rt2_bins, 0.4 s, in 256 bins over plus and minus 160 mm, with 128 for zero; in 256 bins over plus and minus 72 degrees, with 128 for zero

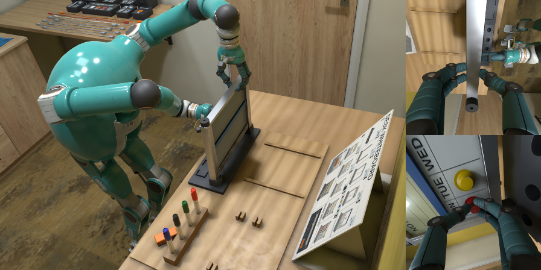R 542 103 112, 98 15 -10, -13 23 -97, 5, tips 0 -12 145, 12 9 146, -12 13 147. L 565 80 284, 1 1 -100, -100 0 -1, 17, tips 0 17 144, 12 -18 145, -12 -17 145. Base. Camera 1059 -836 980, -44 62 -65, 87 48 -14

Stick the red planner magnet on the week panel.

0 128 128 127 128 128 128 226 128 117 131 128 137 130 128 139 131 128 128 128 128 128 128 250 128 128 128 128 128 128 128 128 128 128 128 128
